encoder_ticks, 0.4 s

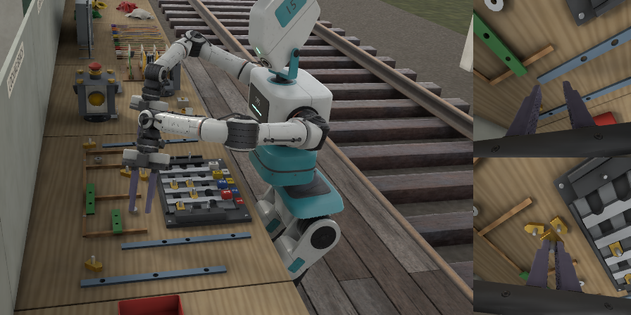R joints 115 37 -111 98 -75 65 10, 524 -120 123, 21 21 -96, -74 68 -1, 11. L joints 106 29 -109 82 82 -93 -65, 577 267 104, 18 40 -90, -90 43 1, 38. Torso joints 282. Base. Camera 729 1620 953, -27 -85 -44, -96 27 7
3352,2466,780,3163,1198,2785,2158,11,3252,2382,810,2981,2976,992,1304,38,282,0,0,2048

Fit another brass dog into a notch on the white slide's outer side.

3396,2524,760,3373,1130,2766,2367,0,3211,2392,795,2798,2891,1135,1018,38,282,0,0,2048
